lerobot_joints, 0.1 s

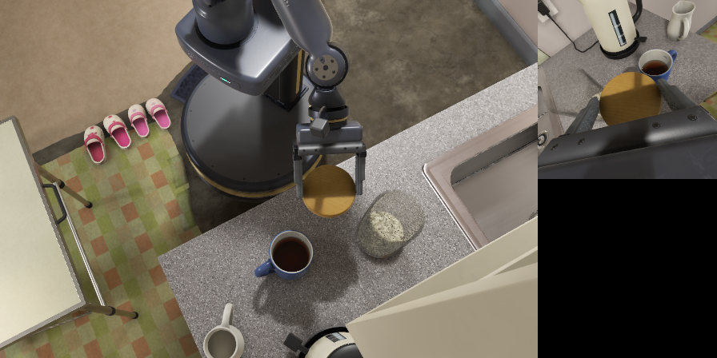R joints -70 24 95 -59 26 -103, 326 492 173, 59 50 -63, 65 -76 -1, 97. Torso joints 515. Camera 591 581 992, -25 -22 -94, -61 79 -2
{"j1.pos": -70.3, "j2.pos": 24.3, "j3.pos": 94.8, "j4.pos": -59.3, "j5.pos": 26.5, "j6.pos": -103.1, "grip.pos": 88, "t1.pos": 515.2}

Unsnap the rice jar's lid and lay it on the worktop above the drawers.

{"j1.pos": -69.4, "j2.pos": 28.6, "j3.pos": 99.5, "j4.pos": -77.8, "j5.pos": 22.0, "j6.pos": -83.8, "grip.pos": 79, "t1.pos": 515.2}
